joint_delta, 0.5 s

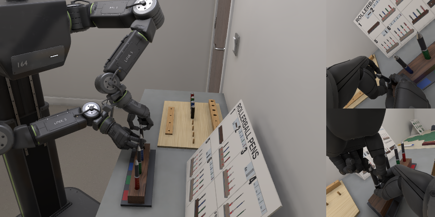R joints 20 7 -69 95 -37 -63 138, 468 122 72, 49 69 -53, 81 -58 0, 7, tips 13 29 105, 21 48 105, 4 50 105, -9 36 47, -18 35 43. L joints 101 19 -133 116 54 -82 141, 466 123 116, 2 7 -100, -83 -56 -5, 4, tips 15 -27 89, 15 -52 91, 5 -36 60, -8 -34 54, -18 -33 49. Torso joints 800. Base. Camera 977 -480 616, -51 73 -46, 81 58 2

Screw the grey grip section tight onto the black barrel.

R499501500501500500501493t502517494i498490496m500493497r500499499l500500500 L500499500500501499499496t501491496i501508496m500500501r500500499l500500499 B500500500
